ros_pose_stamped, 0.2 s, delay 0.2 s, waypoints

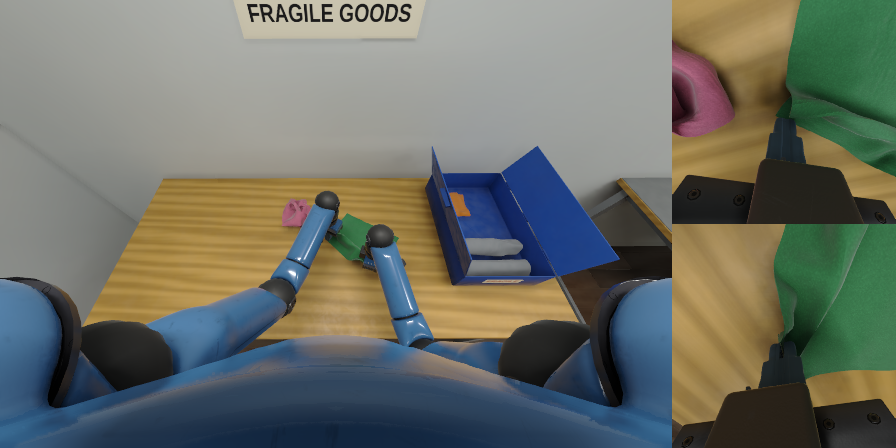R 409 -127 43, 0 0 -100, 94 -34 0, 2. L 533 28 42, 0 1 -100, -50 -87 -1, 0. Base. Head 0 58. Camera 99 0 830, 53 0 -85, 0 -100 0
right_pose: {position: {x: 0.4087, y: -0.1269, z: 0.0433}, orientation: {x: 0.819, y: 0.574, z: 0.001, w: 0.002}}
right_gripper: {position: 0.0025}
left_pose: {position: {x: 0.5333, y: 0.0283, z: 0.0425}, orientation: {x: -0.966, y: 0.258, z: 0.000, w: 0.005}}
left_gripper: {position: 0.0000}
base: {forward: 0.0000, left: 0.0000, turn_left: 0.000}
head: {pan: -0.001, tilt: 1.011}

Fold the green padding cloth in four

right_pose: {position: {x: 0.4091, y: -0.1267, z: 0.0430}, orientation: {x: 0.822, y: 0.570, z: 0.000, w: 0.002}}
right_gripper: {position: 0.0000}
left_pose: {position: {x: 0.5340, y: 0.0201, z: 0.0174}, orientation: {x: -0.966, y: 0.258, z: -0.001, w: 0.004}}
left_gripper: {position: 0.0003}
